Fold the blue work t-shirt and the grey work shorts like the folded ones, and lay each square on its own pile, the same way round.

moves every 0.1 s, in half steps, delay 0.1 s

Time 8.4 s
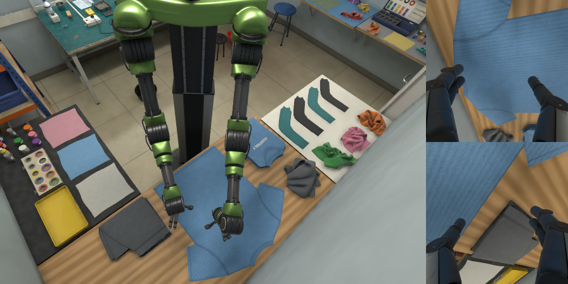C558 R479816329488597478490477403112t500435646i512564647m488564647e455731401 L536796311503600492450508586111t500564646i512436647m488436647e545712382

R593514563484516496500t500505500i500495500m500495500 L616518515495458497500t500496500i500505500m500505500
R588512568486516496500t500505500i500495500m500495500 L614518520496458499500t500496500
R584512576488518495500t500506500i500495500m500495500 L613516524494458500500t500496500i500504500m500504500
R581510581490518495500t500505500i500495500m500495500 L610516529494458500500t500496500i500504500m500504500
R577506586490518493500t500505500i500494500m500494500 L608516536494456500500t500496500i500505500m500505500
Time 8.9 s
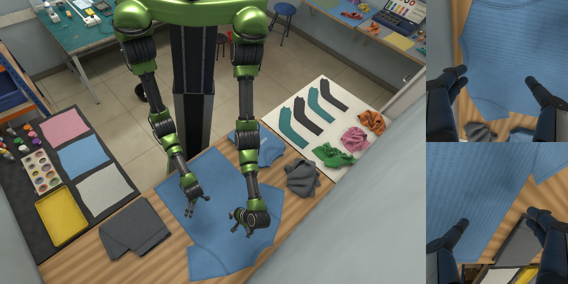C558 R499819342486594470478467408098t500442645i512558646m488558646e460737414 L561800313506599490426511566099t500558646i512442647m488442647e558720389

R573504589491516492500t500504501i500497501m500497501 L605516541496456499500t500496500i500505500m500505500
R567504595493518490500t500513501i500491501m500491501 L602514546496458501500t500496500i500505500m500505500
R563502598497518488500t500505500i500495500m500495500 L599514549496458501500t500496500i500505500m500505500
R556500602499518488500t500503499 L596512552496458501500t500496500i500505500m500505500
R553498605499518490500t500502499i500496499m500496499 L593512555496458501500t500496500i500505500m500505500
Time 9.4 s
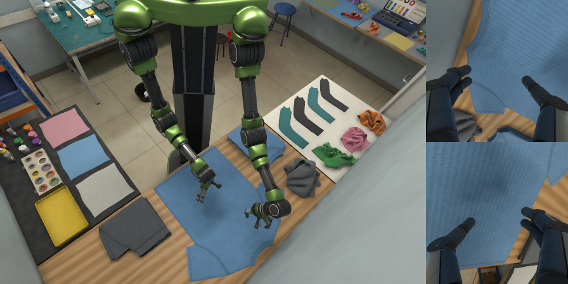C558 R515820362488593466464464414079t500452646i512549647m488549647e460742428 L584804321508599490409512539086t500552646i512449647m488449647e567727399

R546498612501518489500i500496500m500496500 L588512560496458501500t500496500i500505500m500505500
R543496613503518489500t500507500i500495500m500495500 L585510565497458503500t500496500i500505500m500505500
R535494617505518488500t500503500 L580510569499458502500t500496500i500505500m500505500
R532492618507518488500t500505500i500496500m500496500 L576508570499458502500t500496500i500505500m500505500
R524490622509518487500t500513498i500489499m500489499 L573508573499458502500t500496500i500505500m500505500
